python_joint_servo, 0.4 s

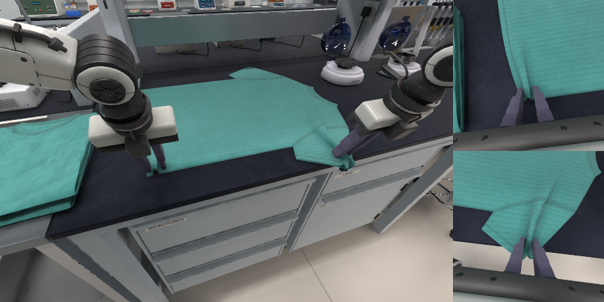R joints 127 63 -122 108 96 -69 28, 509 -314 868, 34 8 -94, 24 -97 0, 19. L joints 130 29 -123 112 97 -67 89, 484 146 867, 34 8 -94, 24 -97 0, 23. Torso joints 215. Base. Head -3 41. Camera 154 -4 1192, 75 -4 -66, -5 -100 0
right.servo_j([2.211, 1.107, -2.133, 1.885, 1.674, -1.198, 0.485])
right.gripper.move(0.019)
left.servo_j([2.266, 0.512, -2.154, 1.960, 1.701, -1.171, 1.553])
left.gripper.move(0.023)
torso.move(0.215)
base.move(0.000, 0.000, 0.000)
head.move(-0.049, 0.719)

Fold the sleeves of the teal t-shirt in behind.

right.servo_j([2.207, 1.108, -2.134, 1.887, 1.669, -1.193, 0.487])
right.gripper.move(0.014)
left.servo_j([2.263, 0.507, -2.154, 1.956, 1.699, -1.170, 1.555])
left.gripper.move(0.017)
head.move(-0.048, 0.718)
